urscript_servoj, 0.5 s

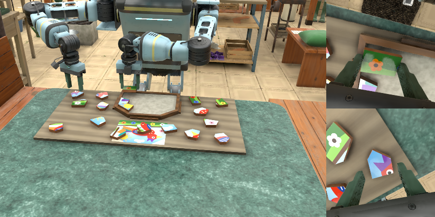R joints 118 79 -106 132 79 -78 77, 358 -345 62, 0 0 -100, -39 -92 0, 59. L joints 106 -1 -92 104 78 -91 -74, 334 -90 70, -1 0 -100, -1 100 0, 63. Torso joints 391. Base. Camera 1633 176 716, -86 -7 -50, -10 100 2
servoj([2.0517, 1.3715, -1.8519, 2.3037, 1.3758, -1.3552, 1.3506]) # right
rq_move(119) # right
servoj([1.8471, -0.0254, -1.6094, 1.8185, 1.3644, -1.5906, -1.2892]) # left
rq_move(109) # left
set_torso([0.391])
set_base([0.000, 0.000, 0.0000])

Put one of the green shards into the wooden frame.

servoj([1.9909, 1.3505, -1.8763, 2.2766, 1.3137, -1.2969, 1.3604]) # right
servoj([1.8182, -0.0263, -1.6401, 1.8000, 1.3291, -1.5656, -1.2992]) # left
rq_move(132) # left
